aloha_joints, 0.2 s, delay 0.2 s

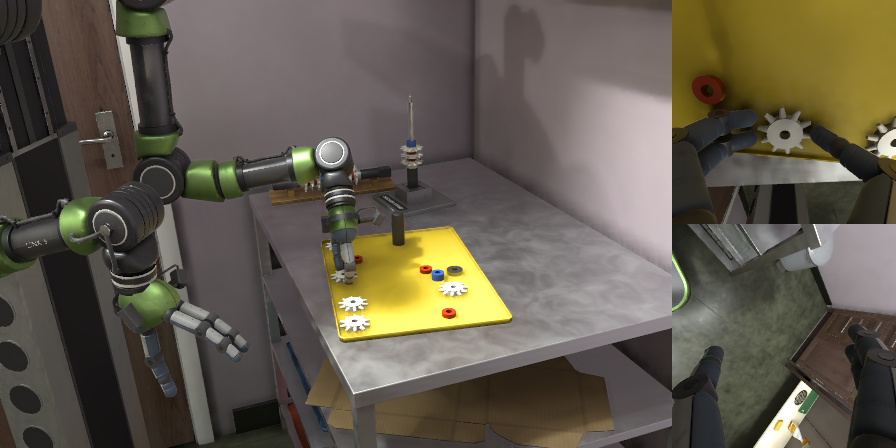R joints 4 -35 140 0 -110 1, 304 -239 904, 57 -6 -82, 82 -7 57, 126, tips 0 -75 146, 12 74 147, -12 74 147. L joints 13 -11 109 40 -91 100, 405 225 810, 0 0 -100, 35 -94 0, 50, tips 0 34 131, 12 -33 132, -12 -33 132. Torso joints 660. Base. Camera 699 -939 1435, -24 89 -39, 97 22 -7
[0.229, -0.197, 1.895, 0.691, -1.587, 1.750, 0.40, 0.000, 0.034, 0.131, 0.012, -0.033, 0.132, -0.012, -0.033, 0.132, 0.071, -0.617, 2.452, -0.001, -1.924, 0.021, 1.00, 0.000, -0.075, 0.146, 0.012, 0.074, 0.147, -0.012, 0.074, 0.147, 0.660, 0.000, 0.000, 0.000]

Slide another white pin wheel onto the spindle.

[0.229, -0.196, 1.875, 0.690, -1.573, 1.738, 0.21, 0.000, 0.022, 0.129, 0.012, -0.021, 0.130, -0.012, -0.021, 0.131, 0.070, -0.617, 2.452, -0.001, -1.924, 0.021, 1.00, 0.000, -0.075, 0.146, 0.012, 0.074, 0.147, -0.012, 0.074, 0.147, 0.660, 0.000, 0.000, 0.000]
